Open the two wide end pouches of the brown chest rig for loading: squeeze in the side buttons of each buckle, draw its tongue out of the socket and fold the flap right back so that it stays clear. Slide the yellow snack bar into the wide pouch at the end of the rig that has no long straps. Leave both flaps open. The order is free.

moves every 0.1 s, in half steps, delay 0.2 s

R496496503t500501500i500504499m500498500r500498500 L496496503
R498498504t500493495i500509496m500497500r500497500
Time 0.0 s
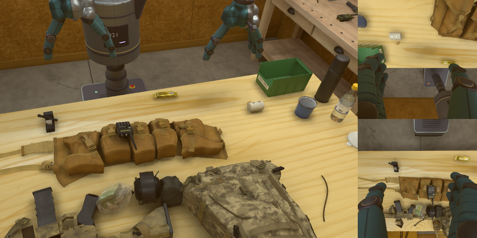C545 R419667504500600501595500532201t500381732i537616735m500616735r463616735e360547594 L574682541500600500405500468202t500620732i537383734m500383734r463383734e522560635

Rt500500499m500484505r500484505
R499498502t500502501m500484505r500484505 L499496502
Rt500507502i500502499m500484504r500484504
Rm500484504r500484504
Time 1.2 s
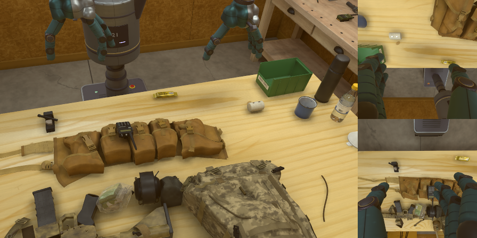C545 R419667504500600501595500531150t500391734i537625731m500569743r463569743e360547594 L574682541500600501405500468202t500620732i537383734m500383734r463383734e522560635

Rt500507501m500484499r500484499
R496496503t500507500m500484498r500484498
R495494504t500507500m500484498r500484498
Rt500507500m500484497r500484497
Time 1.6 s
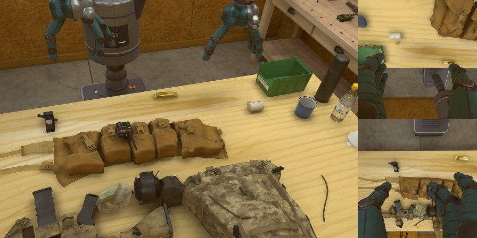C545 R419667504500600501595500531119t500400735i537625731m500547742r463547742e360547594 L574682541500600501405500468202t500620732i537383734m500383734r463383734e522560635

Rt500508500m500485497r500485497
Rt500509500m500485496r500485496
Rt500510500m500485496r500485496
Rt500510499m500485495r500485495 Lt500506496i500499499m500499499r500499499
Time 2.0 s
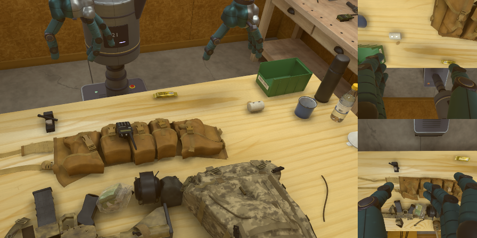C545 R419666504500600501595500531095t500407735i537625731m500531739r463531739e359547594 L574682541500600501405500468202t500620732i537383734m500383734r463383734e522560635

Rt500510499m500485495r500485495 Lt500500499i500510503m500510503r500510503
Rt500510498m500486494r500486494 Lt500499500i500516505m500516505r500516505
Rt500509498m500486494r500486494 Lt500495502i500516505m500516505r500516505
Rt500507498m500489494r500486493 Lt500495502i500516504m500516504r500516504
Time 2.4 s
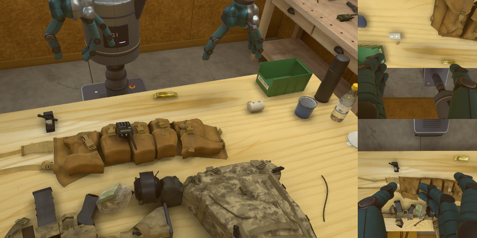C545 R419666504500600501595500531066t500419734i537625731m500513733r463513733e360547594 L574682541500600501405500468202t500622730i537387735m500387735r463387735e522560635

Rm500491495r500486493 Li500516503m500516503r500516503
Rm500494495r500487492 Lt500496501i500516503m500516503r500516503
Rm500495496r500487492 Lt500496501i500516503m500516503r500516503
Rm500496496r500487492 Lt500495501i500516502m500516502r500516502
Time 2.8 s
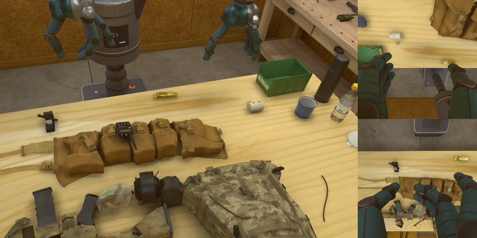C545 R419666504500600501595500531043t500427732i537625731m500499726r463494724e360547594 L574682541500600501405500468178t500616732i537410741m500410741r463410741e522560635

Rm500497496r500488491 Lt500495501i500516501m500516501r500516501
Rm500497496r500489491 Lt500494501i500516501m500516501r500516501
Rr500492493 Lt500494501i500516500m500516500r500516500
Rr500494493 Lt500494501i500516500m500516500r500516500
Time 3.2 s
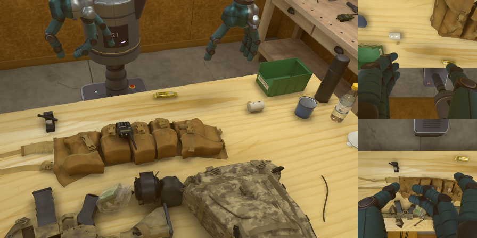C545 R419666504500600501595500531039t500427732i537625731m500495721r463481715e360547594 L574682541500600501405500468156t500611733i537427743m500427743r463427743e522560635

Lt500494500i500516499m500516499r500516499
Rr500497495 Lt500493501i500516499m500516499r500516499
Rr500497495 L498494504t500491500i500516498m500516498r500516498
Rr500497495 L495492504t500490501i500516498m500516498r500516498
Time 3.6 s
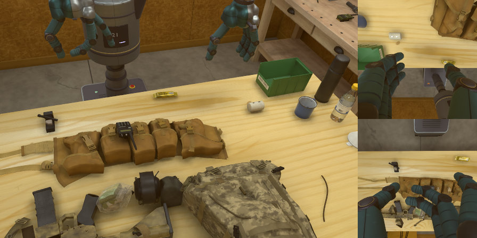C545 R419666504500600501595500531037t500427732i537625731m500493720r463474707e360547594 L574682541500600501405500468130t500605734i537446743m500446743r463446743e522560635

Rr500498495 Lt500490500i500516497m500516497r500516497
Rr500498495 Lt500490500i500515497m500515497r500515497
Rr500498495 Lt500490499i500515496m500515496r500515496
Rr500498495 Lt500490499i500515496m500515496r500515496
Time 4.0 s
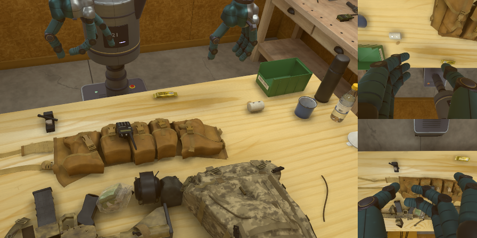C545 R419666504500600501595500531037t500427732i537625731m500493720r463470700e360547594 L573681541500600500405500468096t500592735i537468740m500468740r463468740e522559635

R498500499500506500500r500499495 L495500497t500490498i500515495m500515495r500515495
R497508489502520496500r500499495 L488510485495502502500t500490499i500515495m500515495r500515495
R495516479503532495500r500499495 L481518472491504504500t500490498i500514494m500514494r500514494
R493520474505538496500r500499495 L478522468491504504500i500512495m500514494r500514494
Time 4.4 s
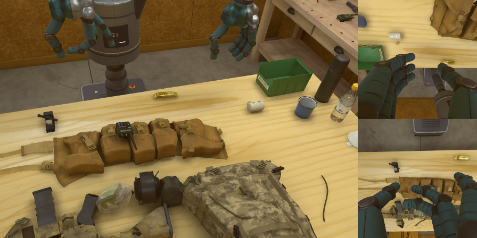C545 R419667504501600501597499526037t500427732i537625731m500493720r463469694e360548593 L572682540499600499405499469066t500580733i537485734m500485734r463485734e522560635

R495518475505538496500r500499495 L477520466491504504500i500508496m500510495r500514494
R497518476502538496500r500499495 L478518468491504504500i500506496m500508495r500514493
R496518478502538496500r500499495 L477518470491504504500i500504497m500505496r500513493
R496518478503536495500r500499495 L479520471491504504500i500504496m500504496r500513492
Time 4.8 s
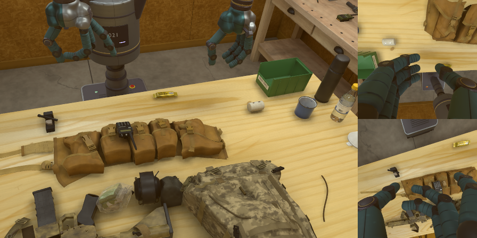C545 R418671498503600504600496501037t500427732i537625731m500493720r463467688e362551590 L569687533496600494404495471046t500573732i537497729m500498728r463500728e523562633

R494520477503536495500r500499495 L478520468489504503500m500504496r500513492
R495518475500536496500r500499495 L478520468489502503500m500503496r500512491
R496518478502538496500r500499495 L478520468489502503500m500503496r500510492
R496516478503538495500r500499495 L479520471490504506500r500507494
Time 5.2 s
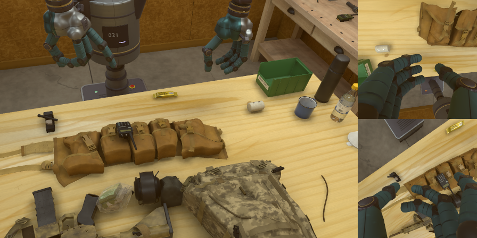C545 R418676493508600506596494473037t500427732i537625731m500493720r463466682e363555585 L565692526493599489404490475041t500573732i537501725m500504723r463516719e524565631

R498518478503536495500r500500495 L478520468490504506500r500505495
R496520478502536496500r500500495 L478520468491504504500r500503495
R497518476500538496500r500500495 L480520469489504503500r500502496
R496516478501538494500r500500495 L480520469488504505500r500502496
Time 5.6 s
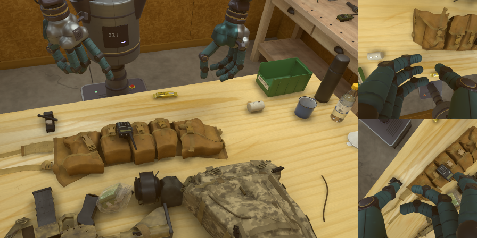C545 R418681488512599506585493448037t500427732i537625731m500493720r463465676e365558582 L560697519489598483404485478038t500573732i537501725m500506720r463525711e526568629

R495518479503536495500r500500495 L480520469488504505500r500502496
R496518478503536495500r500500495 L478520468491504504500r500502496
R497520476502536496500r500500495 L476520467491504504500r500502496
R494522477502538496500r500500495 L478520468489502503500r500502496
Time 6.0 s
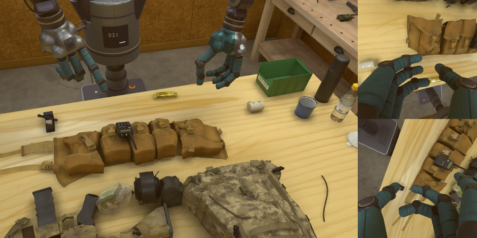C545 R418685483516599505567493426037t500427732i537625731m500493720r463465670e366561579 L556702511485596477404481482038t500573732i537501725m500506720r463527705e528572627

R496522478505536496500r500500497 L482520470488502505500r500502496
R496524478505536496500 L480520469488504505500r500502496
R496532478507536495500 L480520469491504504500r500501496
R497534476509536496500 L478522468491504504500r500501496
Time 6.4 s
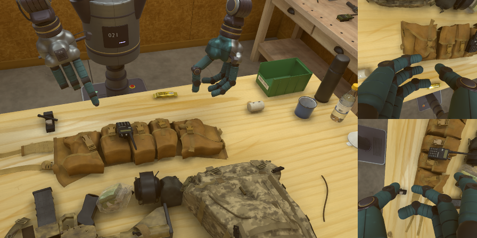C545 R417690477519598504544495411037t500427732i537625731m500493720r463466665e367565576 L552707504482594472404477485038t500573732i537501725m500506720r463530701e529577624

R495534475509536496500 L478522468491502504500r500501496
R497534476509536496500 L480522469488502505500r500501496
R498534478509536496500 L480520469488504505500r500501495
R498534478509536496500 L483520473491504504500r500501495
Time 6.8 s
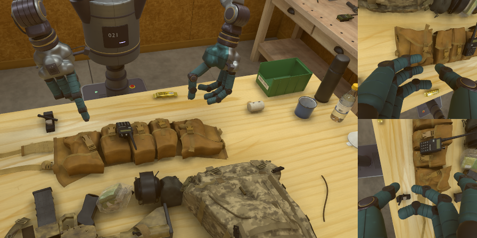C545 R417699471523597506515502401037t500427732i537625731m500493720r463466665e369575569 L547713495478592467404473490038t500573732i537501725m500506720r463531695e532584620

R496534478509536496500 L484520474492502503500r500501495
R496536478509536496500 L487522477492502503500r500501495
R497534476507536495500 L490522481r500501495
R499534477506536497500 L496524487496500503500r500501495
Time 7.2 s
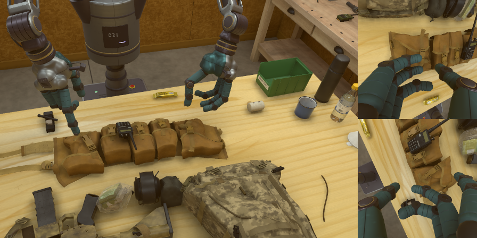C545 R417705466527596507492510401037t500427732i537625731m500493720r463466665e371582564 L544718490475589463405470493038t500573732i537501725m500506720r463533689e533589618

R496534478508536497500 L497522489r500501495
R498534478509536496500 L502524492497500501500r500501495
R496534478509536496500 L502524492r500501495
R496534478509536496500 L501524494r500501495
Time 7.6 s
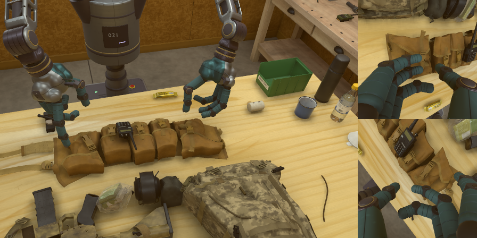C545 R417714460531595507463519409037t500427732i537625731m500493720r463466665e372593559 L543724486473588462405469494038t500573732i537501725m500506720r463534682e534596615

R496534478507536495500 L501524494r500500495
R496534478506536497500 L503520495r500500495
R498536478506534497500 L502520496r500500495
R499536479506532497500 L501516498r500500495
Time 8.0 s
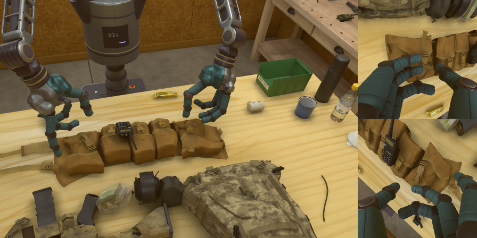C545 R416721456535594506444526422037t500427732i537625731m500493720r463466665e372600556 L544729484473588461405469495038t500573732i537501725m500506720r463535677e534600614

R498538486506526497500 L501510498r500500495
R498530495504516497500 L500504500r500500495
R498520499 L500502500r500500495
Lr500500495
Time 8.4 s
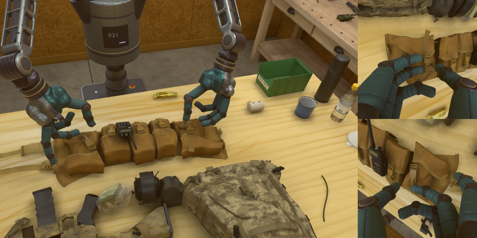C545 R416730451538593505429532438037t500427732i537625731m500493720r463466665e372611553 L544733483473588461405469494038t500573732i537501725m500506720r463535670e535604612

hold
R500494504497500501500 L498496504
R500496504 Lr500500499
hold
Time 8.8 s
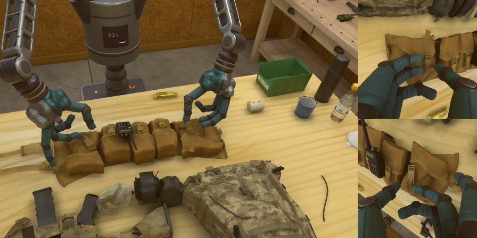C545 R416731451538592504429532438037t500427732i537625731m500493720r463466665e372611553 L545733483473588461405469494038t500573732i537501725m500506720r463534665e535604612

hold
R503512499503500504500 L488510494
R505528494506500505500 L477522483500502500500
R507534495506500505500 L475530483
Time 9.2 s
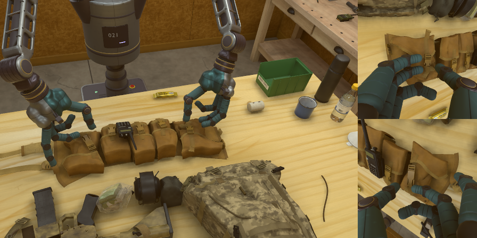C545 R416732451537593504428531438037t500427732i537625731m500493719r463466665e372610553 L544734483474588461405469494038t500573732i537501725m500506720r463534665e535604612

R504528497503500504500 L486524488
R503518504 L492516498498500499500
R501512507 L496510503
R499510506 L498514504
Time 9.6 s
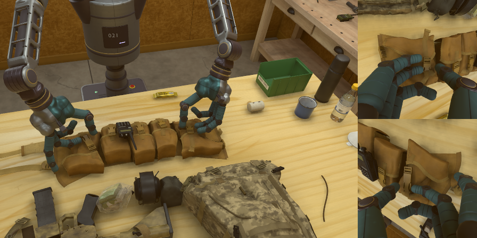C545 R417739449534594507427531439037t500427732i537625731m500493719r463466665e376622551 L540740480473588462405469495038t500573732i537501725m500506720r463534665e533609608

R498510504 L499514502
R499510502 L502510501
L502504501
R500502504m500503503
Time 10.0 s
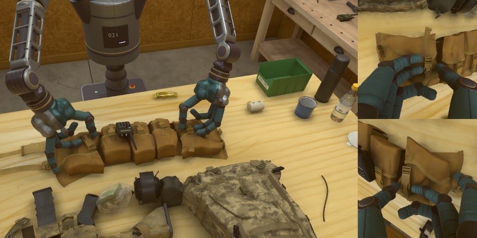C545 R417742450534594507427531439036t500427732i537625731m500492718r463466665e376624550 L540743480473588461405469496038t500573732i537502724m500506720r463534665e533612608

Rm500505505 Li500498501
Ri500500501 Li500497502
Rm500507505 Li500496502
Rm500508506
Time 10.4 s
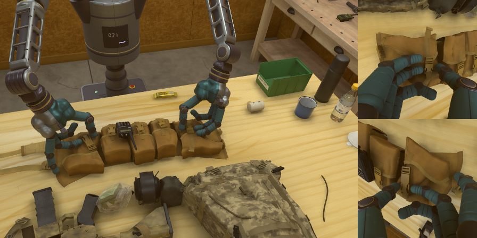C545 R417741450534594507427531439036t500427732i537625731m500492719r463466665e375624550 L540744480473588461405469496038t500573732i537502724m500506720r463534665e533612608

Ri500499500m500510506 L499502502i500495503
Ri500500499m500511507 L499506502i500494503
Ri500500499m500513507 Li500494504
L498506504i500493505
Li500492505
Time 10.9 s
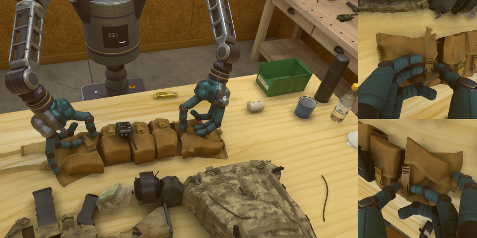C545 R417741450535594507428531439037t500427732i537625732m500493719r463466665e375624550 L540744480473588461405469496038t500573732i537502724m500506720r463534665e533612608

Rm500510506
R500506504m500508505 Li500491506
R502504505m500506505 L496502503i500490506
R505500507m500504504 L492500503
R507498508m500503504 L489498503i500489506
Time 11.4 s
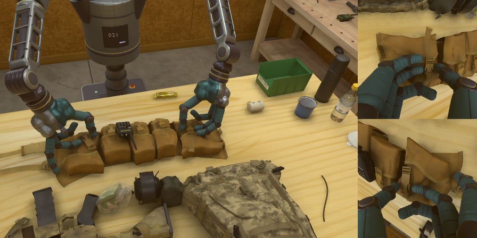C545 R417741450535594507428531439039t500427732i537625731m500495720r463466665e375624550 L540744480473588460405469496038t500573732i537503724m500506720r463534665e533612608

R509496509m500501503 L487498502
R509498509m500498501 L490498502i500493504
R509498509m500495499 L491500500i500497503m500501500
Rm500493496 Li500502501m500503499
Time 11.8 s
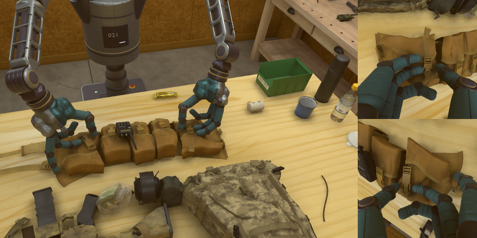C545 R418740450535594506427531439040t500427732i537625731m500496722r463466665e376622551 L539743480473588460405469495039t500573732i537497726m500505720r463534665e533610608

Rm500494495 Li500505499m500505498
Rm500495495 Li500508497m500506497
R503498506m500497496 Li500508496m500506496
Ri500500501m500500498 L492498503i500506496
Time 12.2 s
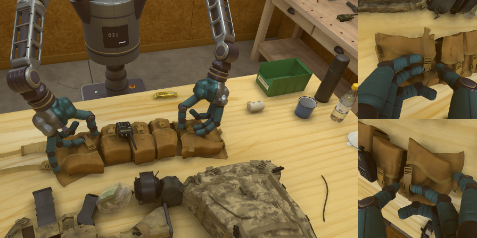C545 R418740450534594506427531439036t500427732i537625731m500492720r463466665e376621551 L539743480473588461405469495039t500573732i537500726m500506721r463534665e533610608

Rt500518500i500499501m500502500 Li500499499
Rt500516502m500502502 Li500495502m500502500
Rt500515503m500502504 Lm500500501
Rt500514502m500500503 Lm500499502
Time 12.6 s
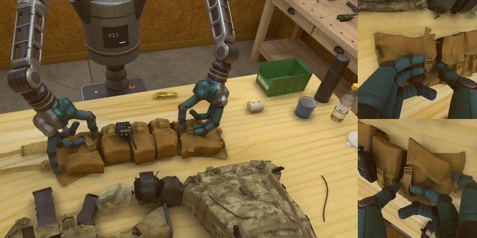C545 R419741450534594507427531439035t500429732i537626731m500493718r463466665e376621551 L539743479473588461405469495036t500573732i537507722m500508718r463534665e532611608

Rt500513502m500499502 Lm500498503
Rt500516501m500497501
Rt500515500m500495499 Lm500500501
Rm500493497 Li500499500m500502498
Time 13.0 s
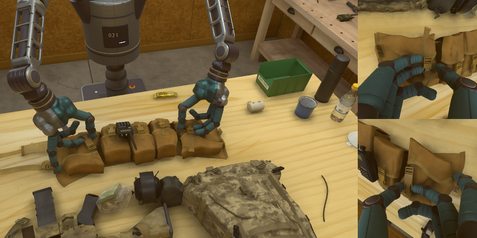C545 R419740451534594507427531439024t500443735i537625731m500496721r463466665e376621551 L539743480473588461405469495039t500573732i537502724m500505721r463534665e532611608

Rm500491494 Lm500503496
Lm500504496
Lm500505495
Lm500506496
